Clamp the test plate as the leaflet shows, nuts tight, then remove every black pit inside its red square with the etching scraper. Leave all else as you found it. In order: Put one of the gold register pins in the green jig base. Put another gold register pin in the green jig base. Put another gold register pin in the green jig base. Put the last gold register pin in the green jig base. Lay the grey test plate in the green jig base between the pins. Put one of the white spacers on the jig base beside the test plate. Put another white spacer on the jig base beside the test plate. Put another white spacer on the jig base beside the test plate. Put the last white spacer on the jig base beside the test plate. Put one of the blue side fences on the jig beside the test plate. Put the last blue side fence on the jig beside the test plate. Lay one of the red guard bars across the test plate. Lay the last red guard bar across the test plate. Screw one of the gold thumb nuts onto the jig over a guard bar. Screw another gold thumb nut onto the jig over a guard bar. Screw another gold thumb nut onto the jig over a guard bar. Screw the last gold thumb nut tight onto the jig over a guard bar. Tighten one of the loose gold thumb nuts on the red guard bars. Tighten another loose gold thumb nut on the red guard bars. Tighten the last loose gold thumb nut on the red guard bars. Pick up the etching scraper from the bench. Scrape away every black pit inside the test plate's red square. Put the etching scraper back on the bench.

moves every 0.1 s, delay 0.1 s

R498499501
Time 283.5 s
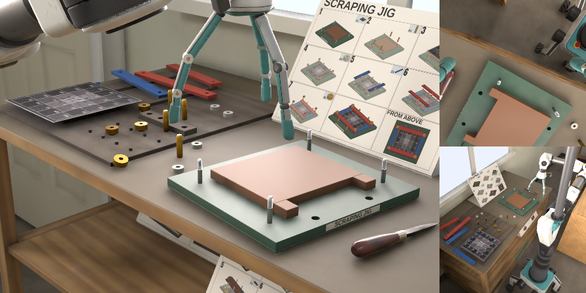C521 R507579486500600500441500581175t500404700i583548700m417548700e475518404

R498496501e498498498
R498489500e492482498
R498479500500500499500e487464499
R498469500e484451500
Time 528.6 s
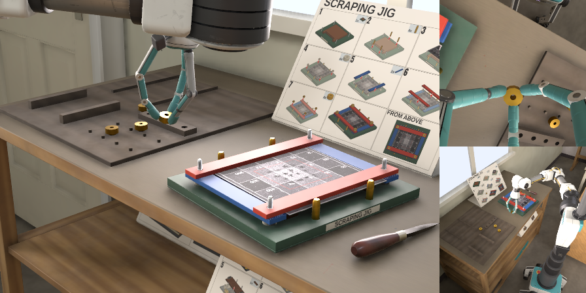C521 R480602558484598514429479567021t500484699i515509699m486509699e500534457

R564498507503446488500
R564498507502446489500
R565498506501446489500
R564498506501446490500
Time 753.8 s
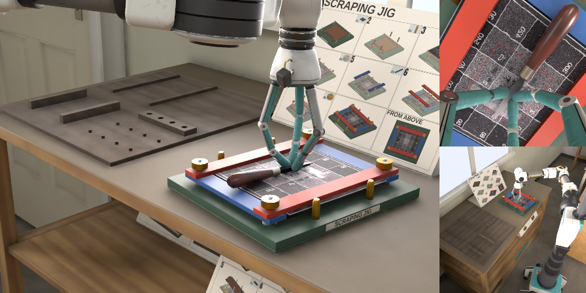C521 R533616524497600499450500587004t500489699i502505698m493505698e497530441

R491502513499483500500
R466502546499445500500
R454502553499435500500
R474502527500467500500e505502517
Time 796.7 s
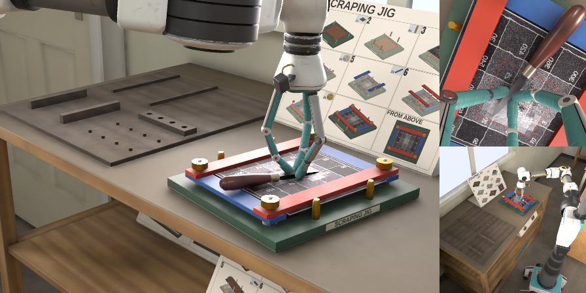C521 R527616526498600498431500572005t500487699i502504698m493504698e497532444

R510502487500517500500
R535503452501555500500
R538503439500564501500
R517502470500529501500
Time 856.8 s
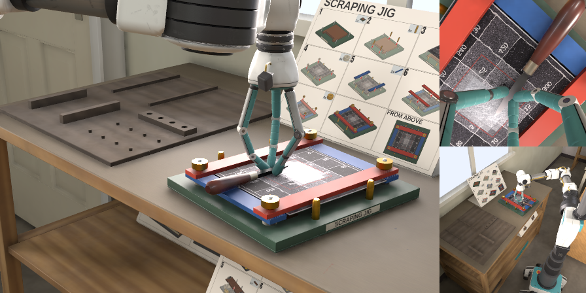C521 R524616521498600498442500581006t500488699i501506698m492505698e494530434

R491503515500483500500
R462503552499445500500
R449502559499435500500e514517539
R474502527499471500500
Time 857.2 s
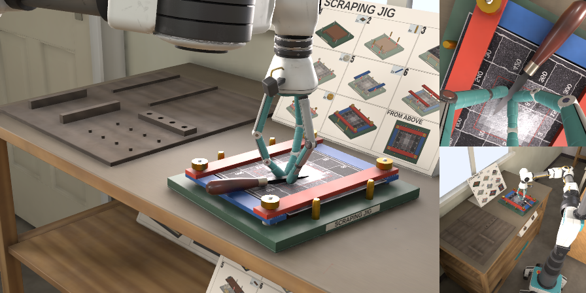C521 R523616523498600498432500573005t500486699i502504698m493504698e496532439

R511503487500517500500
R537503449501555501500
R540503435501564501500
R518503468500529501500
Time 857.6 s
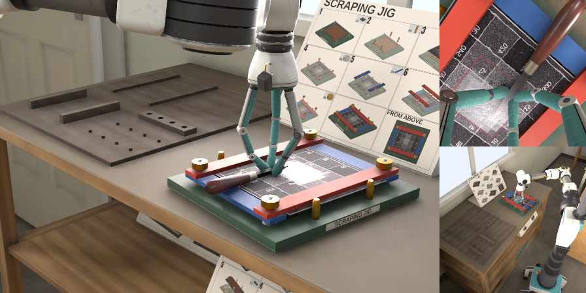C521 R524616521498600498442500582006t500488699i501506698m492505699e494529434

R491503515499483500500
R462503552499445500500
R449502559499436500500
R474502527500471500500
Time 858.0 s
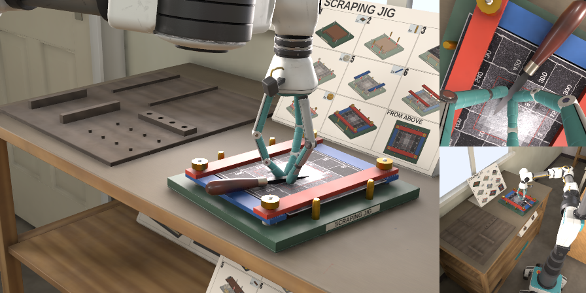C521 R523616523498600498432500573005t500486699i502504698m493504698e496532439

R511503487500517500500
R537503449501555500500
R541503435501564501500
R518503468500529501500
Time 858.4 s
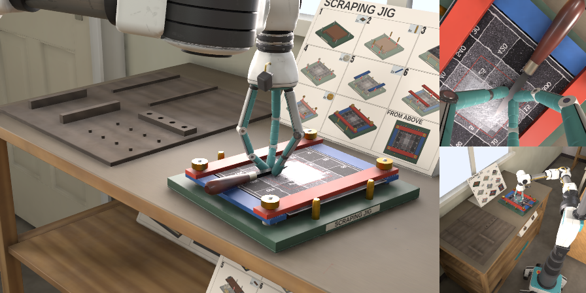C521 R524616520498600498442500582006t500488699i501506698m492505698e494530433

R491502515500483500500
R462503552499445500500e514516535
R449502560499436500500
R474502527499471500500
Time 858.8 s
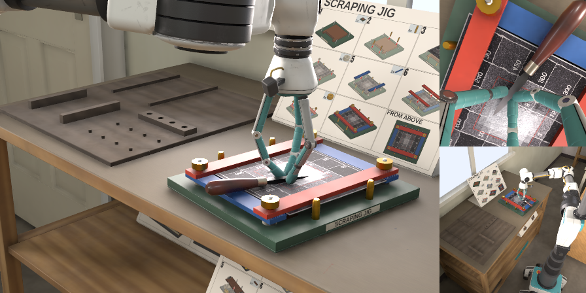C521 R523616523498600498432500573005t500486699i502504698m493504698e496532439

R511503487500517500500
R538503449501555500500
R541503435501564501500
R518503468500529501500
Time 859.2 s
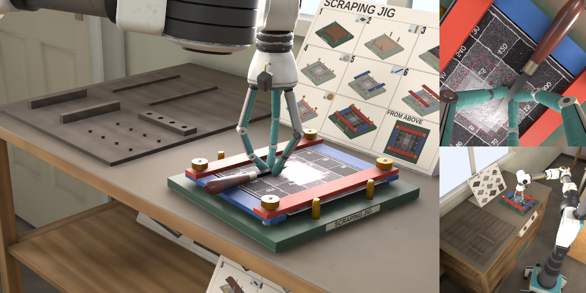C521 R524616520498600498442500582006t500488699i501506698m492505699e494529433

R491503515500483500500
R462503552499445500500
R449502559499436500500
R474502527499471500500
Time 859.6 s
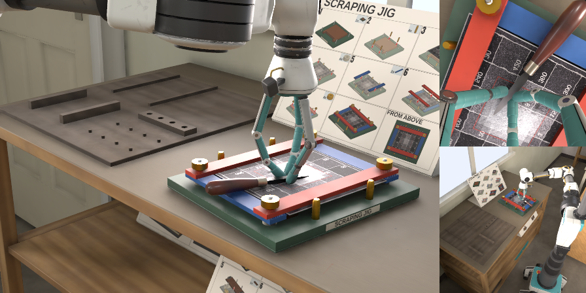C521 R523616523498600498432500573005t500486699i502504698m493504698e496532439

R510503487500517500500
R537503449501555500500
R541503434501565501500
R521503464500533501500
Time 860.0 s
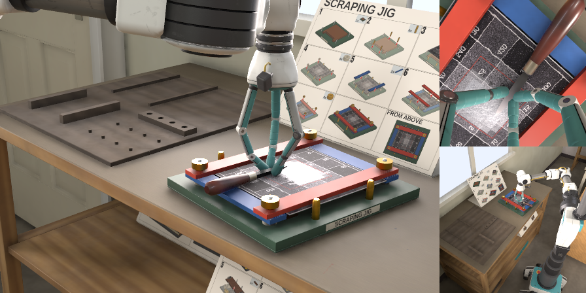C521 R524616520498600498442500582006t500488699i501506698m492505699e494530433

R496502508500491500500
R471503545499455500500e513513531
R458502557499442500500e514517538
R462502543499454500500
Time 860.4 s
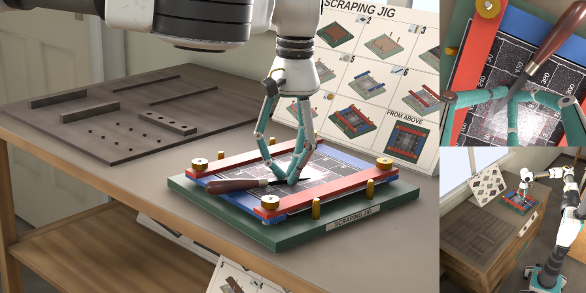C521 R524616521498600498438500579005t500486699i502505698m492504698e495531438

hold
hold
R495502502
hold
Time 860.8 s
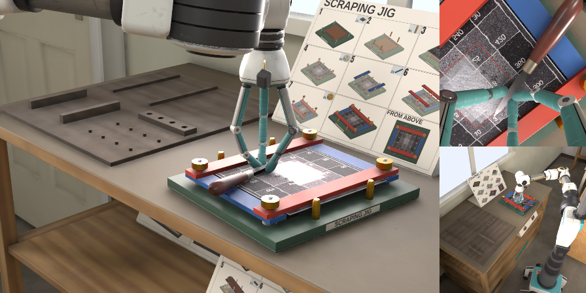C521 R517616529499600497417501556005t500486699i502504698m493504698e497533442

hold
R514503483501520501500
R530503464501540501500
R540503443500558500500
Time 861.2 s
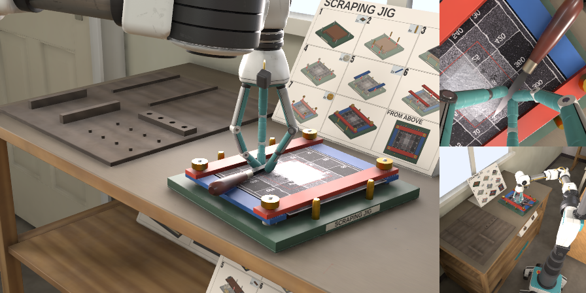C521 R518616527498600498422500563005t500487699i502506699m493505698e496532439

R534503440500557500500
R512503475500521500500
R487503520500478500500
R460503554499443500500
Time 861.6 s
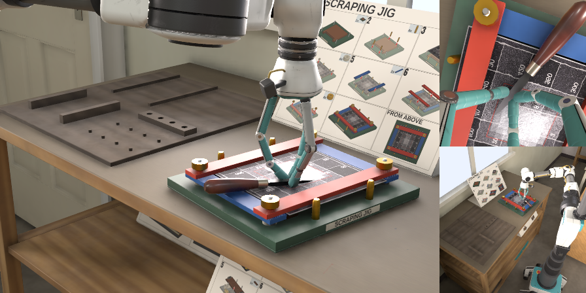C521 R528616513498600499459499591006t500487699i501506698m492505699e493528432

R449503560499435500500
R474503527499471500500
R511503487500517501500
R537503449500555501500
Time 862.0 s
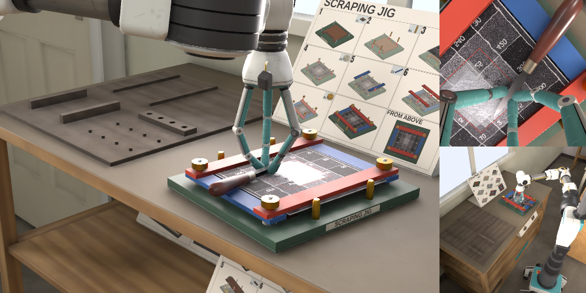C521 R517616528499600497419501558005t500486699i502505698m493505698e496533440

R541503435501564501500
R518503468500529500500
R491503514500483500500
R461503552499445500500e514517535
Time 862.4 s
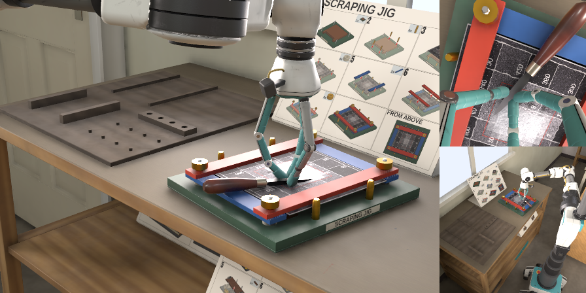C521 R528616514497600499458500591006t500487699i501506698m492505699e493529432

R449503560499436500500
R474503528499471500500
R511503487500517500500
R537503449501555501500
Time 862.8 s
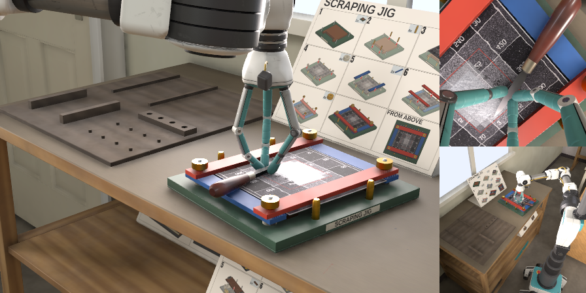C521 R517616528499600497419501558005t500486699i502505698m493505698e496533440

R541503434501564501500
R518503468500529501500
R491503515500483500500
R462503552499445500500
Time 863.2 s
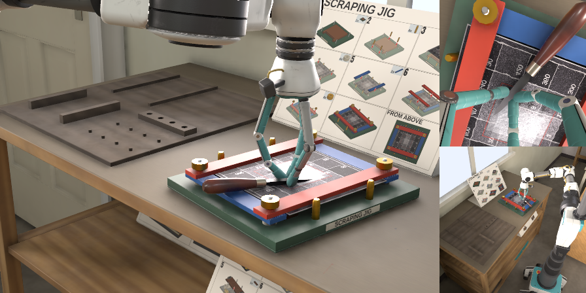C521 R527616513497600499458499591006t500487699i501506698m492505699e493529432

R449503559499436500500
R474503527499471500500
R510503487500517500500
R537503449501555501500
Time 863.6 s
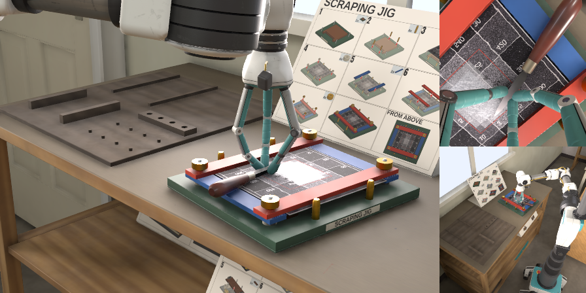C521 R517616528499600497419501558005t500487699i502505698m493505698e496533440

R540503435501564501500
R518503468500529501500
R491503515500483500500
R462503552499445500500e514517535
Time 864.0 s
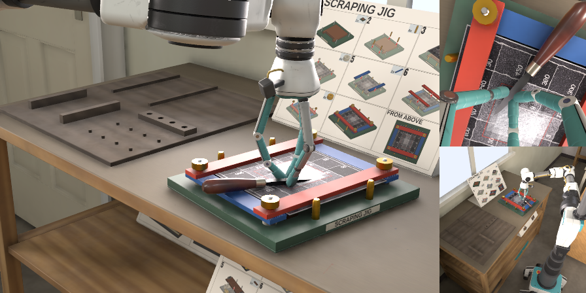C521 R527616513497600499458499591006t500487699i501506698m492505699e493529432

R449503560499436500500
R474503527499471500500
R511503487500517500500
R538503448501555501500
